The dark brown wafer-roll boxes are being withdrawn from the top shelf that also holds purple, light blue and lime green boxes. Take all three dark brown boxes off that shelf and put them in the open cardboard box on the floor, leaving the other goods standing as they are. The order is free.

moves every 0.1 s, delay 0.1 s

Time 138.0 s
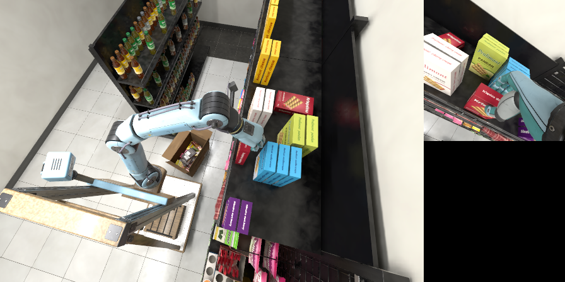C567 R532646319504599513597500476035t516521624i521571626m504571625r488571621l473570609e421645318

R510465539493501489500t500498500i500503500m500502500r500502500l500505500
R516475554491501486500t500496500i500504500m500504500r500504500l500507500e509507530
R520484561490501485500t500501500i500499500m500499500r500499500l500502500
R521491565490500484500
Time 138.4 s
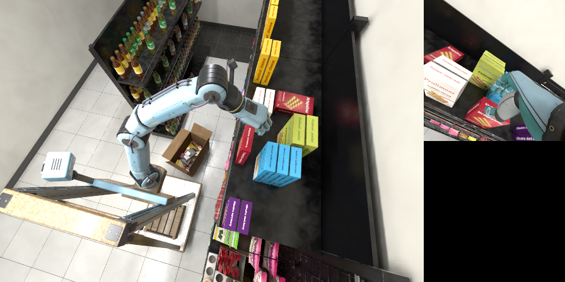C567 R536633329515599506596487476040t516519624i521575626m504574625r488575621l473576609e427647325

R522494566490499483500t500503500i500497500m500499500r500499500l500499500
R523497565490498483500t499503500i500496500m500497500r500497500l500496500
R525499564491498483500t500504499i500498499m500499500r500494500l500494500
R527502563491497484500t500509499i500495499m500498500
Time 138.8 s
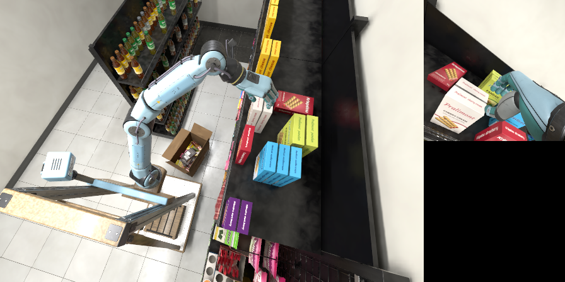C567 R544631352534594494592466479036t515522624i521572626m504573625r488573621l473575609e428650338

R528505561491497485500t500502500i500497500m500498500r500499500l500499500
R529516556490496487500t500502501i500497501m500496501r500498500l500498500
R531527550490496489500t500502500i500497500m500496500r500496500l500495500
R532540539489495492500t500504500i500495500m500495500
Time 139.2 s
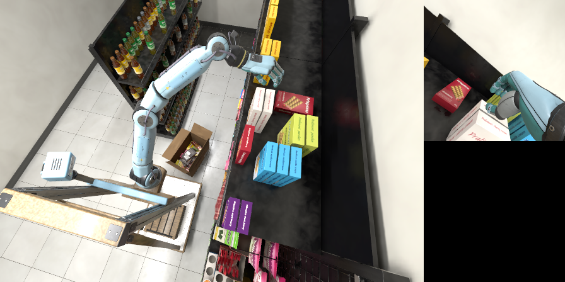C567 R555632373550585485584448487027t515526624i521568625m504570625r488569621l473571609e432656351

R532549531489495495500t500504500i500494500m500495500r500496500l500495500
R531555522490494497500t500503500m500495500r500496500l500495500
R531557517490494498500t500503500i500495500m500495500r500496500l500495500
R531556510492493499500t499504500i500495500m500495500r500496500l500495500
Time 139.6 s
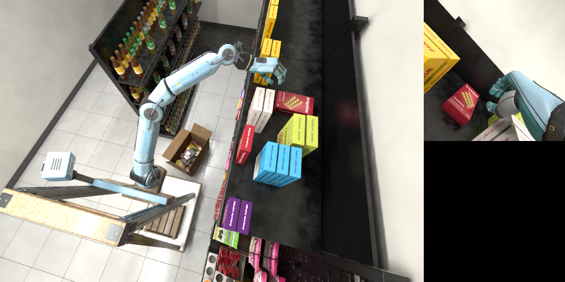C567 R567648385557579477581441500017t516531624i521561626m504563625r488563621l473564609e434662360

R532553503494493499500i500494500m500495500r500496500l500495500
R530544496496494499500t500504500i500494500m500495500r500495500l500494500
R527536493498496499500t500504500i500494500m500495500r500495500l500494500
R521526491499497499500t500504500m500495500r500495500
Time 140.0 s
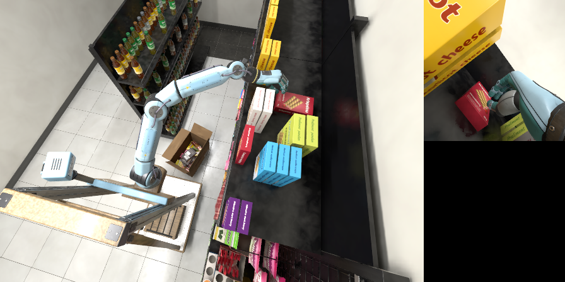C567 R579667388560576475580441511006t515535624i521555626m504557625r488558621l473557610e438666365

R516518491t500504500i500497499m500495500r500495500
R508510494501499500500t500505500
R503503497t500505500
Rt500504498i499497499m500499499
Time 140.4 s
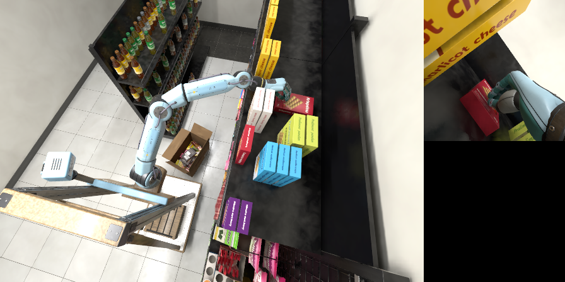C567 R586675385561575476579440514000t515539625i521551625m504551626r488552622l473553609e442668365

Rt501509497i499494498m500497499
Rt501503498i499496499m500498499
Rt501503499i500497499
hold
hold
R498498499
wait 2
R499500499
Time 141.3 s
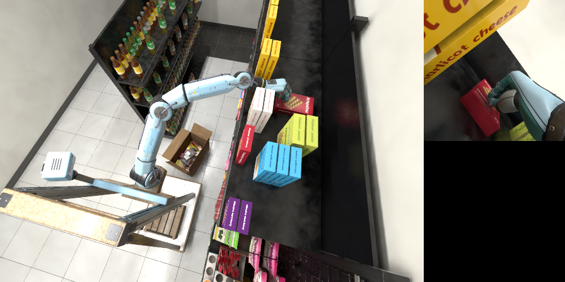C567 R586675385561576477579440513000t515541624i521551625m504549625r488551621l473553609e442668365

R499504499
hold
R499501500
R499499500t501508497i499494498m500498499
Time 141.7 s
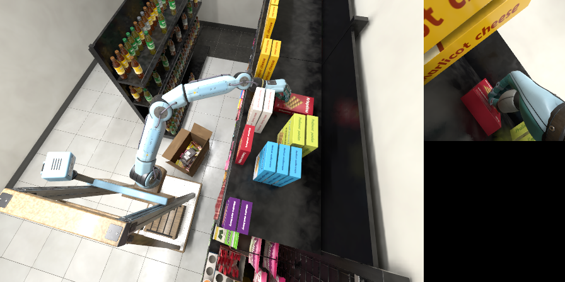C567 R586676385561576477579440513000t515542624i521551626m504550625r488551621l473553609e442668365

Rt502514495i499491496m500497498
R499499499t502511496i499492497m500497499
R499499499t501502500i500497499m500499500
R497499499t501501499i500498499
R494499501501501501500t501501499
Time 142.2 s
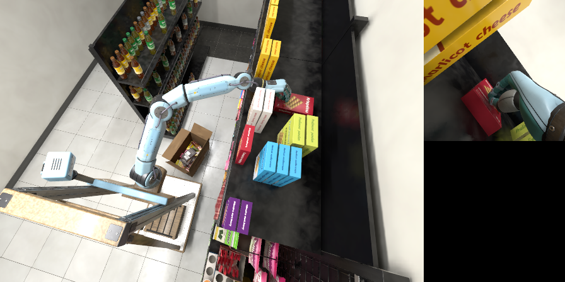C567 R586676385561576477579440513000t514543624i521551626m504550625r488551621l473553609e442668365

R491499502502501502500
R490499503502502503500
R487499503503502504500
R485499504504503505500
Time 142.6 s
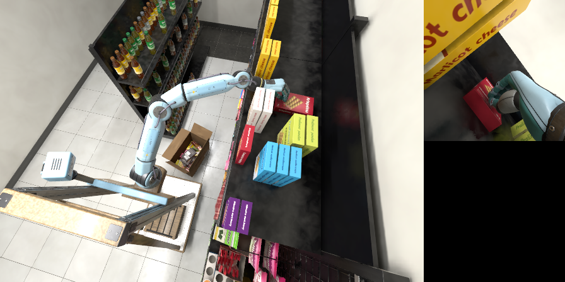C567 R584676386559578477581442511000t514542623i521551625m504550625r488551621l473553609e441668365

R481499505505503506500t501504499i500496499
R480498506504504507500
R480498506504503507500t501503499
R480497506505503507500
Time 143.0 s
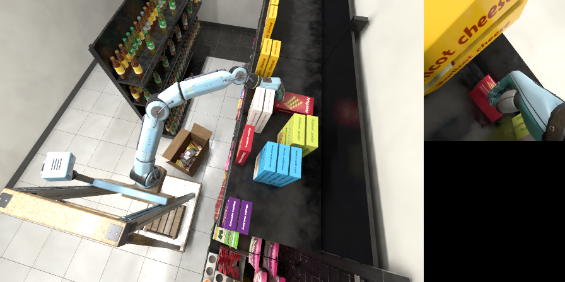C567 R578677388552583479585448505000t515542623i522551626m504550625r488551621l473553609e438666364

R480497505505503507500t500501499i499498499
R479497506505504507500
R480498506505503508500
R479498506505502508500t501503500
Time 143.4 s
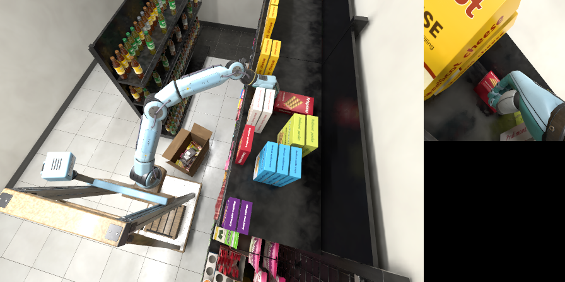C567 R571676391544588482589455498000t514541623i521551625m504549625r488551621l473553609e436665364

R480499505504501508500
R479500506504500508500
R479500506504499508500
R479499506504498508500
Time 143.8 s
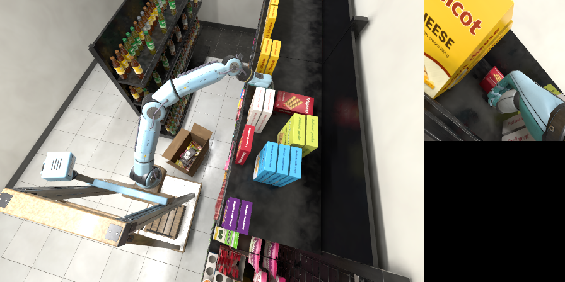C567 R564677393535593487593464495000t514541624i521551625m504549625r488551621l473553609e435663362

R480499506504497508500
R480500507504496508500
R482501506503495507500
R485500504502496506500
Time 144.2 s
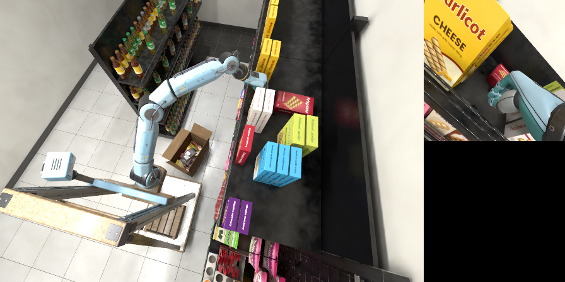C567 R557677396527596492596473497000t514541624i521551625m504549625r488551621l473553609e433661359

R488500503502497505500
R491501502501498504500
R492500501
R495500500501499501500t501503499i499497499
